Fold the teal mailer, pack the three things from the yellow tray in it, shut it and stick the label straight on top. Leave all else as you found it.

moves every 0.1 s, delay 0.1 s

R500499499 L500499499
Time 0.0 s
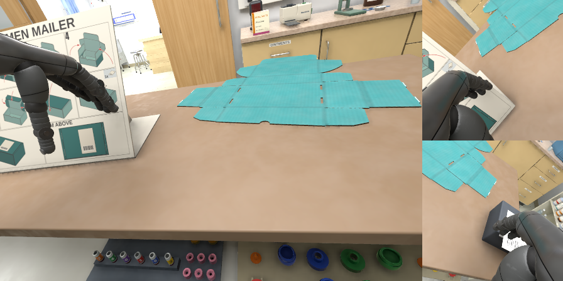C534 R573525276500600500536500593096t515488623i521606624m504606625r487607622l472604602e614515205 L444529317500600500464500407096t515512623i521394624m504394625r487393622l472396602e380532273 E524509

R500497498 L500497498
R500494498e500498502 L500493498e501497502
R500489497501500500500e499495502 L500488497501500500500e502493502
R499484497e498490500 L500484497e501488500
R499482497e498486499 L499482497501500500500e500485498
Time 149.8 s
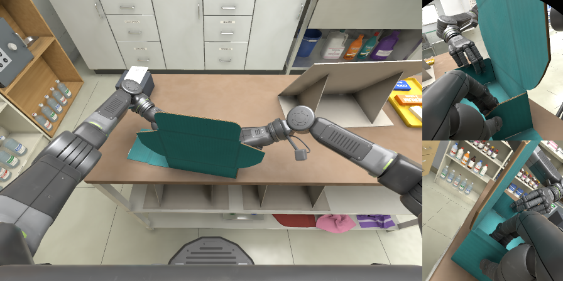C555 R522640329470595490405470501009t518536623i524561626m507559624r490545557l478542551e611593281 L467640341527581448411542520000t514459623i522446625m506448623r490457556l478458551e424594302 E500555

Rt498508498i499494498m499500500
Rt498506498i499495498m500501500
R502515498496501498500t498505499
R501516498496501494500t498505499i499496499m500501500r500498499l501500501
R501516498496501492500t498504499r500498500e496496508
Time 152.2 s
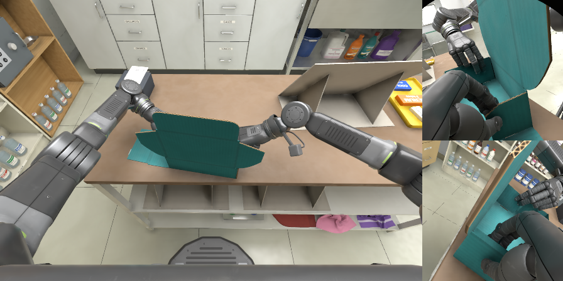C555 R523640328483598488401484503006t516537623i525560626m505558623r490544557l478542552e611589284 L467640341527581448411542520000t515459623i522446625m506448623r490457556l478458551e424594301 E500555

hold
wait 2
R501499499499500499500
R500500499499500497500
R500500499499500497500
R500500499499500497500
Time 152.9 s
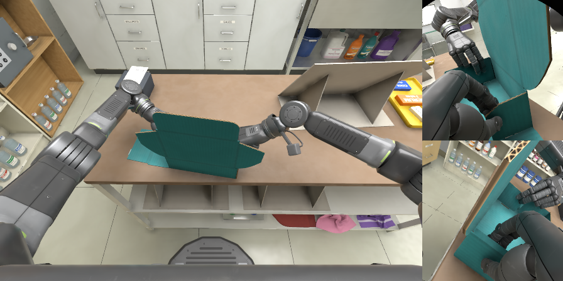C555 R522640328487598488401487504006t517538623i525560626m506558623r490544556l478542551e610589285 L467640341527581448411542520000t515459623i522446625m506448623r490457556l478458551e424594301 E500555

hold
hold
R500500499499499500500
hold
hold
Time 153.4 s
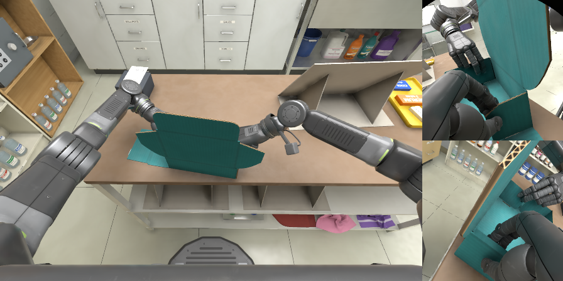C555 R522640328489599487401490503006t517538623i525560626m506558623r490543556l478542551e610588286 L467640341527581448411542520000t515459623i522446625m506448623r490457556l478458551e424594301 E500555

Ri495481492
hold
R500499499
Rt503523490i499485494m500493497l500500499
Ri499484494
Rt503526488i498483493m500491496
R500500499500500499500t503530485i497481492m499490495
R499501499500500497500l501500500
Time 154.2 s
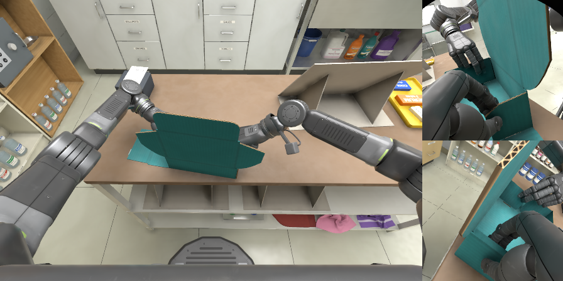C555 R522640328489599487401489503006t517538623i523560626m506558624r490543556l478542551e609588286 L467640341527581448411542520000t515459623i522446625m506448623r490457556l478458551e424594301 E500555

R498502499499500496500
R498503499499500495500
R498502499500500496500
R498502499
hold
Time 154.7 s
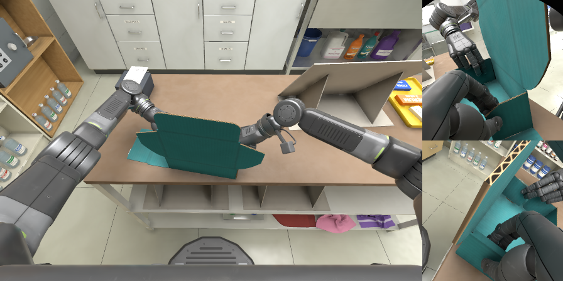C555 R522641328495599487400496504005t517538623i525559625m505557623r490543556l478542551e608588288 L467640341527581448411542520000t515459623i522446625m506448623r490457556l478458551e424594301 E500555

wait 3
R499503499
R499505499
R499506499
R498507499
R498508499t504530485m500492497
R499509499
hold
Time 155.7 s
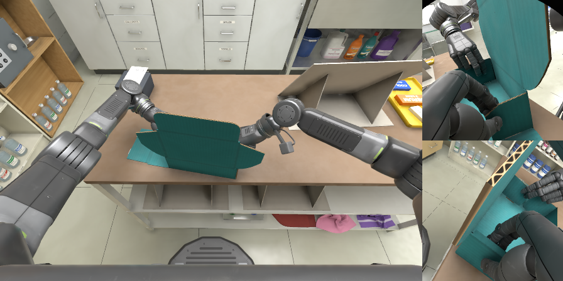C555 R522641328495599487400496504005t517538623i525558625m506556623r490543556l478542551e608588288 L467640341527581448411542520000t515459623i522446625m506448623r490457556l478458551e424594302 E500555

R499509499t502530485i496484493m500491495
hold
hold
hold
R499510499
R498512499
R499513499
R499514499
hold
R499514499
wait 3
Rt501524490i497488496m499494498
Rt500517493i498491497m499498499
Rt499513495i498493498m499500500
Rt499510497i499495498m499501501
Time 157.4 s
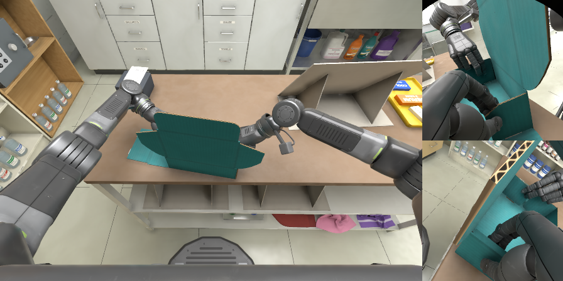C555 R522641329495599488400496503005t517537623i524558625m507556622r490544555l478542550e607588289 L467640341527581448411542520000t514459623i522446625m506448623r490457556l478458551e424594302 E500555

R499513499498500499500t499508498i499496499m500501501
Rt498507498i499497499m500502501
R500513499498500498500t498507498
R499512499498500496500t498506498i500498499m500502501l500500501
R499512499497500495500t498506499r499500504
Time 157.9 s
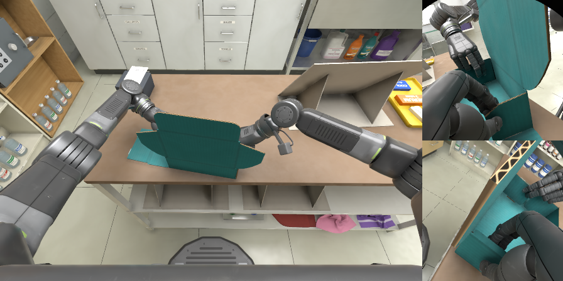C555 R522642329497599489400497503009t517535624i523558625m506558623r490543553l478542550e607588289 L467640341527581448411542520000t514459623i522446625m506448623r490457556l478458551e424594302 E500555

R499512499497500495500t498505499i500498500r499499504l501499502
Ri500499500m500501500r500499505l501499502
Rl501499502
Rr500499506
Rl501500501
Rl501500501
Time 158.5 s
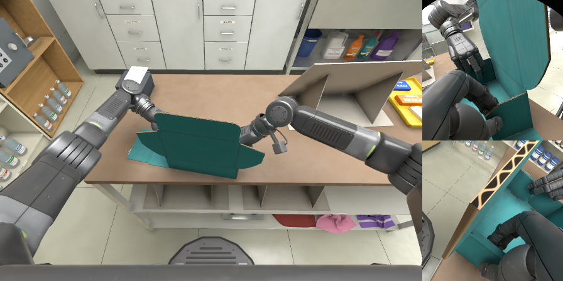C555 R521643329503599488400504503011t517533625i524558625m506560624r490542554l479541553e605587291 L467640341527581448411542520000t515459623i522446625m506448623r490457556l478458551e424594302 E500555

Rt499506499
Rr500499506
hold
Rl500500501
Rt499514495i499495498m500497499r500499506
Rt501525490i498490496m500492497
Rt503535483i497485494m499487494r500500504l501500499
Rr499500503l501501498
Rt502535483i498486494l500501498
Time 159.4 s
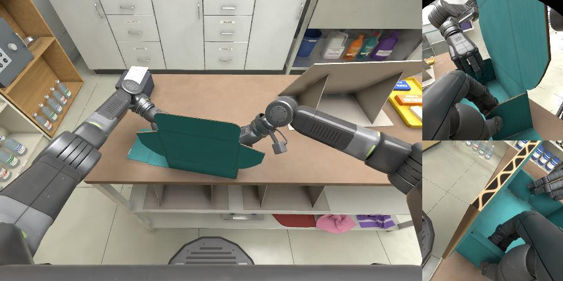C555 R521643329504599489400504502004t517534624i523555624m505553621r490543554l478541554e605587291 L467640341527581448411542520000t515459623i522446625m506448623r490457556l478458551e424594302 E500555

Rr500500502l500501498
Rr500500502
hold
Ri496488495
hold
hold
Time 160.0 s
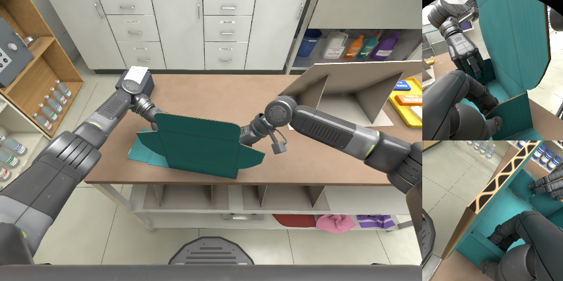C555 R521643329505599488400505502003t517535624i523554624m505552621r490543554l478542551e605587292 L467640341527581448411542520000t515459623i522446625m506448623r490457556l478458551e424594302 E500555

R501508498
R501507498498502503500
R502506498
R502505498
R502504498498501503500i498487494r500500501
R502502498
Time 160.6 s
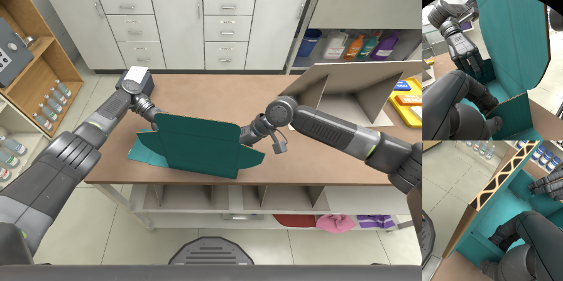C555 R522643328504599488400504502004t517535624i523554624m505552621r490544555l478542551e605587291 L467640341527581448411542520000t515459623i522445625m506448623r490457556l478458551e424594302 E500555

R502501498498502503500t503534483
R502500498498502503500
R502499498
R503498499499502504500
R503498499
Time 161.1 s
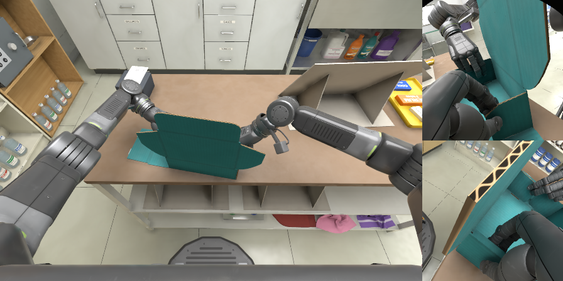C555 R522642328503599487400503502004t517535624i523555624m505552621r490544555l478542551e606587290 L467640341527581448412542520000t515459623i522445625m506448623r490457556l478458551e424594301 E500555

hold
hold
hold
hold
R502497499499501506500
R504496498499501510500
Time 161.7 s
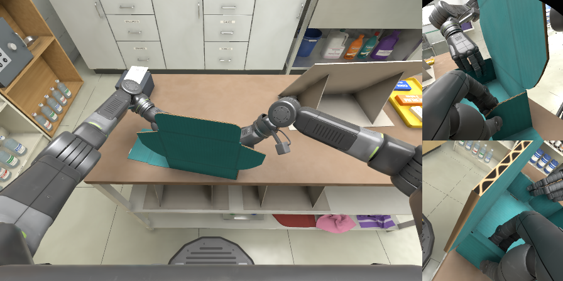C555 R522642328501599488400501502004t517535624i523555624m505552621r490544555l478542551e607588290 L467640341527581448411542520000t515459623i522445625m506448623r490457556l478458551e424594301 E500555

R505495498499502511500
R505496499499502512500
R504498500499502511500
R503501500499502510500e507504490
R502503500499502509500
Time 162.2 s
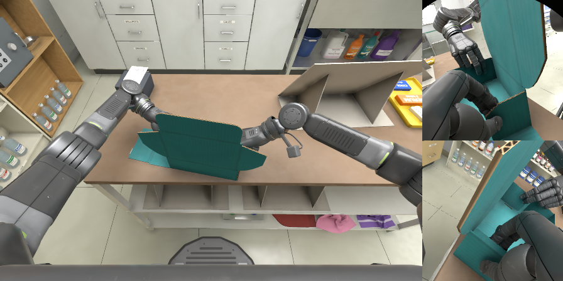C555 R523641327486598488401486501004t517534624i523554624m505552621r490545556l478542551e610590285 L467640341527581448411542519000t515459623i522445625m506448623r490457556l478458551e424594301 E500555

R503506500498502509500
R503509500498502509500
R503511500498502508500m500496498
R503512500497503506500
Rr500499499
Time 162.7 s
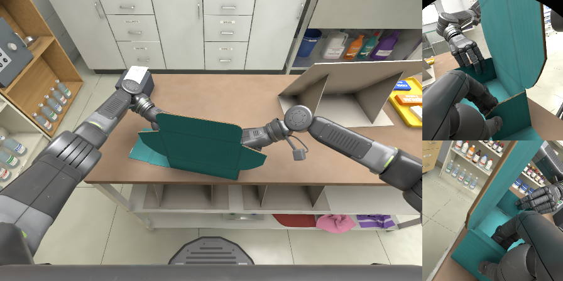C555 R523641328475596490403475500004t518532625i523553624m505551620r490545557l478542551e612591282 L467640341527581448411542519000t515459623i522445625m506449623r490457556l478458551e424594302 E500555

hold
hold
hold
R502513500496502501500t501532486i498492496m501498499
R502513500496502498500t500528489i499494497m501500500
R502513500495502496500t499525491i499495498m501501501
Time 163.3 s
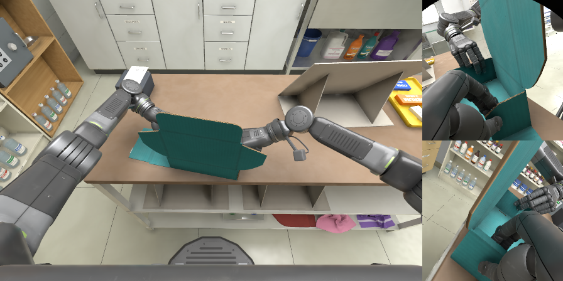C555 R523641328476597491403476500004t518532625i522553624m505551621r490545558l478542551e612591282 L467640341527581448411542519000t515459623i522445625m506449623r490457556l478458551e424594302 E500555

R502513500495503496500t499522492i500495498m500502501
R502513499495503496500t499521493i499496499m500502501
R502514499496502496500t499520494r500498499
Rt499519494i499497499m500502501
R503513499496502500500t499518494
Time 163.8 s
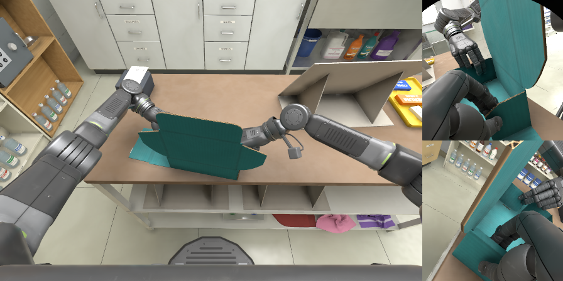C555 R523641328486598490401486502005t518533625i522554624m506553622r490544556l478542551e611589285 L468640341527581448411542519000t515459623i522445625m506449623r490457556l478458551e424594302 E500555

Rr500499500
Rt499517494
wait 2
R502513499t498514495i500499499m500502500
R501514499t498512497m500503501
R501514499497501501500t498511497i501500500m500503501
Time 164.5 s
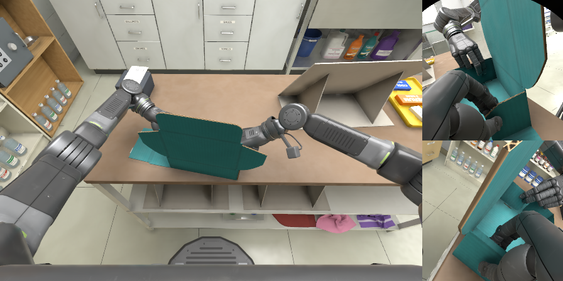C555 R522641328487599490401487502008t518532625i523554624m506556623r490544555l478542551e610589285 L468640341527581448411542519000t515459623i522445625m506449623r490457556l478458551e424594302 E500555

R501514500t498510497m500502501
Ri500500501m500502501r500499502
Rt497509498l501499501
R501513499r500499503l501499502
Ri500499499r500499504
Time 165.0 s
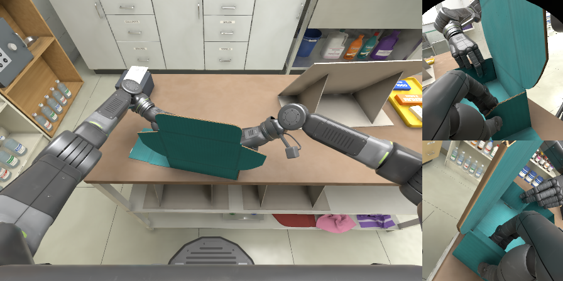C555 R522642328487599490401487502012t518531625i523556625m506559624r490543554l478541551e610589286 L467640341527581447411542519000t515459623i522445625m506448623r490457556l478458551e424594302 E500555

hold
Rt498509498i500500499l500500501
Rr499499505
Ri500499500l500500501
hold
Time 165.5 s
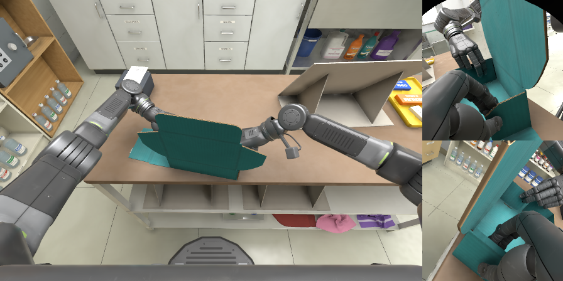C555 R522642328486599490401487502012t518531625i523557625m506559624r490543555l478541553e610589285 L467640341527581447411542519000t515459623i522445625m506448623r490457556l478458551e424594302 E500555

Rm500501500
Rr500498505l501499501
Rt499517495i499495498m500497498
Rt500528489i498490496m500491496
Rt502538482i497485493m499487493r500499503l500501499
Rm499490495r500500502l500501498
Lt498477489m499513491
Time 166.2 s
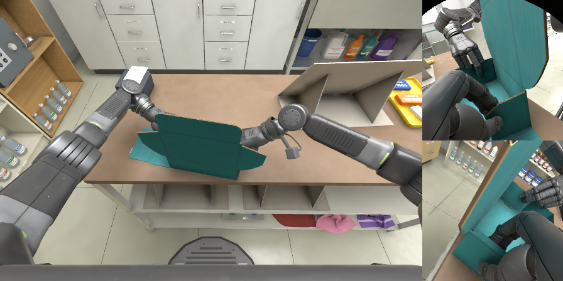C555 R522642328487599490401487502008t518532625i523556625m506554622r490543555l478540554e610589285 L467640341527581447411542519000t515459623i522445625m506448623r490457556l478458551e424594302 E500555

R500511499m500493497r500500501l500501498
R500509499496501500500
R500508499
R500506499
R500505499497502501500
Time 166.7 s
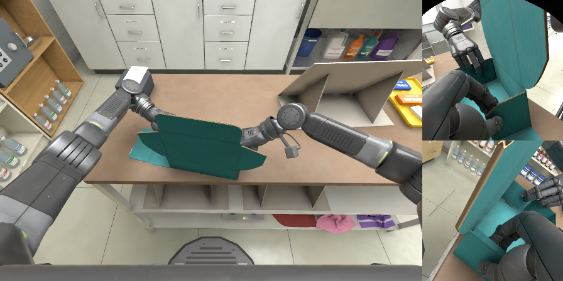C555 R522642328489599489401489502006t518533625i523555624m505553621r490544555l478542551e610589286 L467640341527581447411542519000t515459623i522445625m507448623r490457556l478458551e424594302 E500555

R500504500497502500500
R500503500
R500502500
R500502500498501501500
Ri498489495
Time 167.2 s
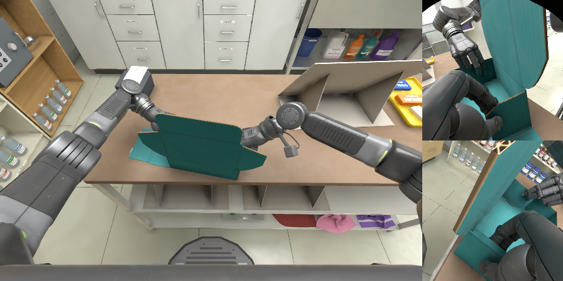C555 R522642327490599488400491502004t518533624i523553624m505551621r490544555l478542551e609588286 L467640341527581447411542519000t515459623i522445625m507448623r490457556l478458551e424594302 E500555

hold
hold
hold
R501503500498501505500
R502505500498502507500
R502507500498502506500
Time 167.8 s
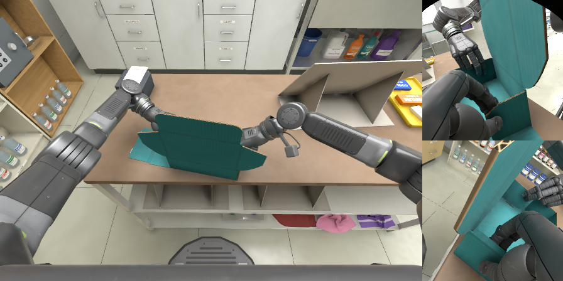C555 R523642327488599488401488501004t518533625i523553624m505551621r490544555l478542551e610589286 L467640341527581447411542519000t515459623i522445625m507448623r490457556l478458551e424594302 E500555

R502510499m500496497
R501513499
R502515499i498489495
R502515499
hold
R502515499
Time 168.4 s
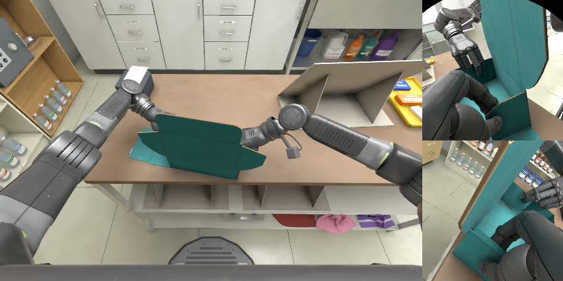C555 R522642328486599490401486501004t518533625i522553623m506550620r490544555l478542551e610590285 L467640341527581447411542519000t515459623i522445625m507448622r490457556l478458551e424594302 E500555

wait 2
Rt500531487i499492497m500499500
Rt500526490i499494498m500501501
Rt499523491i500496498m500502501
Rt499521493i500497499m500503501
R502515499496502501500t499519494i500498499m500503501
R501515499496502499500t499518494m500503501
R501515499496502498500t498517495i499498499 Lt499477490i498519491m498514492
R501515499496502499500
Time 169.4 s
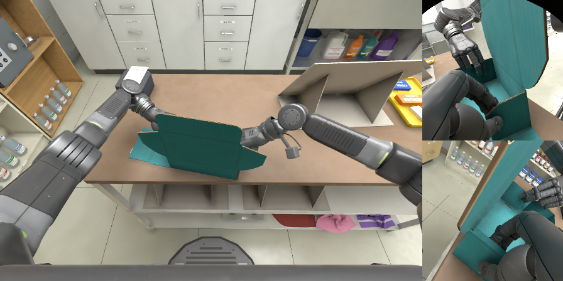C555 R522642328488599490401488502007t518532625i523553624m506554622r490544555l478542551e610589286 L467640341527581447411542519000t515459623i522445625m507448622r490457556l478458551e424594302 E500555

R501515499496501500500i500499500m500501501 Lt499477489i498520490
Rt498516496 Li501522489m500512492
Li499520490m500512493
Rt498515495 Li497518491m501510494
Lm502507496
